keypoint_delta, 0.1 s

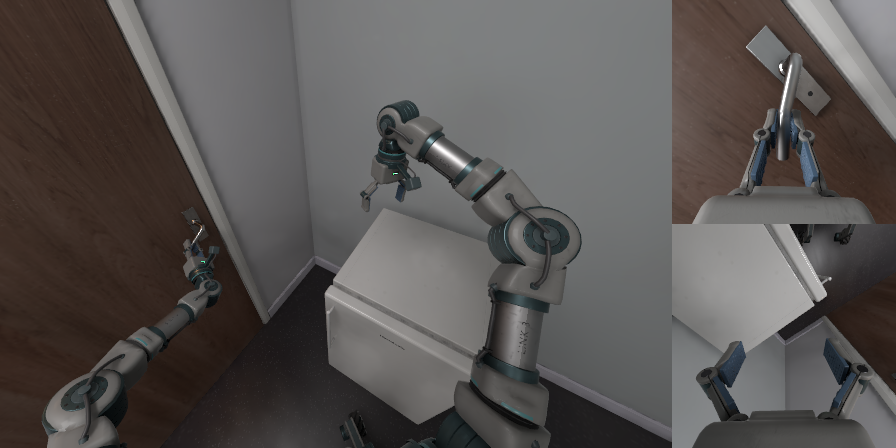R 128 373 486, 0 100 0, -91 0 -41, 96. L -518 601 543, -57 -12 81, 49 74 46, 15. Base. Camera 1579, 0 67 74, 100 0 0

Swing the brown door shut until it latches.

R500501503500501499500500499 L503506507494493494508515508 B500500500
